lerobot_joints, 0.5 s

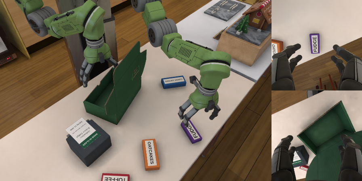R joints -26 -65 94 89 106 164 41, 305 -91 993, 0 0 -100, 0 100 0, 126, tips 18 -74 147, 18 74 147, -18 74 147, -18 -74 147. L joints -4 29 23 58 125 141 29, 615 159 924, 0 1 -100, 19 98 1, 89, tips 18 53 147, 18 -52 147, -18 -52 147, -18 52 147. Torso joints 747. Base. Camera 907 -253 1570, -59 31 -74, 47 88 -1
{"right_j1.pos": -25.7, "right_j2.pos": -65.0, "right_j3.pos": 94.3, "right_j4.pos": 88.8, "right_j5.pos": 105.6, "right_j6.pos": 164.0, "right_j7.pos": 41.4, "right_grip.pos": 100, "right_thumb_x.pos": 18.4, "right_thumb_y.pos": -73.8, "right_thumb_z.pos": 146.7, "right_index_x.pos": 18.4, "right_index_y.pos": 73.6, "right_index_z.pos": 146.7, "right_middle_x.pos": -18.4, "right_middle_y.pos": 73.6, "right_middle_z.pos": 146.7, "right_ring_x.pos": -18.4, "right_ring_y.pos": -73.6, "right_ring_z.pos": 146.7, "left_j1.pos": -4.2, "left_j2.pos": 28.8, "left_j3.pos": 22.5, "left_j4.pos": 58.1, "left_j5.pos": 125.0, "left_j6.pos": 140.9, "left_j7.pos": 28.7, "left_grip.pos": 70, "left_thumb_x.pos": 18.4, "left_thumb_y.pos": 52.5, "left_thumb_z.pos": 146.7, "left_index_x.pos": 18.4, "left_index_y.pos": -52.3, "left_index_z.pos": 147.0, "left_middle_x.pos": -18.4, "left_middle_y.pos": -52.3, "left_middle_z.pos": 147.0, "left_ring_x.pos": -18.4, "left_ring_y.pos": 51.8, "left_ring_z.pos": 147.0, "t1.pos": 746.7, "forward.pos": 0.0, "left.pos": 0.0, "turn_left.pos": 0.0}

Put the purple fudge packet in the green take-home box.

{"right_j1.pos": -25.6, "right_j2.pos": -65.0, "right_j3.pos": 94.3, "right_j4.pos": 88.8, "right_j5.pos": 105.7, "right_j6.pos": 164.0, "right_j7.pos": 41.3, "right_grip.pos": 100, "right_thumb_x.pos": 18.4, "right_thumb_y.pos": -73.8, "right_thumb_z.pos": 146.7, "right_index_x.pos": 18.4, "right_index_y.pos": 73.6, "right_index_z.pos": 146.7, "right_middle_x.pos": -18.4, "right_middle_y.pos": 73.6, "right_middle_z.pos": 146.7, "right_ring_x.pos": -18.4, "right_ring_y.pos": -73.6, "right_ring_z.pos": 146.7, "left_j1.pos": -5.2, "left_j2.pos": 30.8, "left_j3.pos": 20.6, "left_j4.pos": 57.4, "left_j5.pos": 125.9, "left_j6.pos": 139.7, "left_j7.pos": 34.1, "left_grip.pos": 71, "left_thumb_x.pos": 18.4, "left_thumb_y.pos": 52.7, "left_thumb_z.pos": 146.7, "left_index_x.pos": 18.4, "left_index_y.pos": -52.6, "left_index_z.pos": 146.9, "left_middle_x.pos": -18.4, "left_middle_y.pos": -52.6, "left_middle_z.pos": 146.9, "left_ring_x.pos": -18.4, "left_ring_y.pos": 52.2, "left_ring_z.pos": 147.0, "t1.pos": 746.7, "forward.pos": 0.0, "left.pos": 0.0, "turn_left.pos": 0.0}
